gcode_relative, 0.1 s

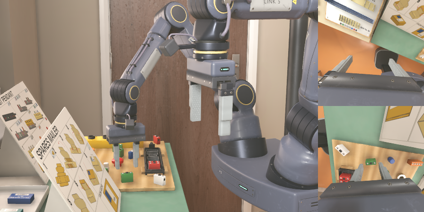R 461 -151 70, 0 0 -100, 100 -6 0, 46. L 450 369 317, 0 0 -100, 0 -100 0, 110. Base. Camera 840 1131 523, -35 -92 -20, -93 36 0

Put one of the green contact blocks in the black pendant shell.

G4 P0
